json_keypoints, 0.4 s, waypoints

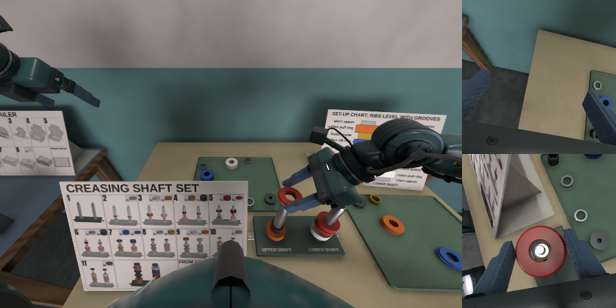R 323 -137 1051, 10 59 -80, 98 -18 0, 58. L 502 409 1197, 61 0 -79, 0 -100 0, 110. Base. Head 0 41. Camera 113 0 1361, 75 0 -66, 0 -100 0
{"right": {"points": [310.5, -207.2, 1147.3, 284.6, -130.0, 1051.0, 361.1, -143.9, 1050.6]}, "left": {"points": [428.0, 409.1, 1292.0, 501.6, 344.1, 1197.2, 502.0, 474.1, 1197.5]}, "base": [0.0, 0.0, 0.000], "head": [-0.001, 0.722]}

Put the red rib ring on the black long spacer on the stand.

{"right": {"points": [308.7, -204.4, 1071.2, 288.0, -128.8, 974.3, 354.0, -140.8, 974.1]}}
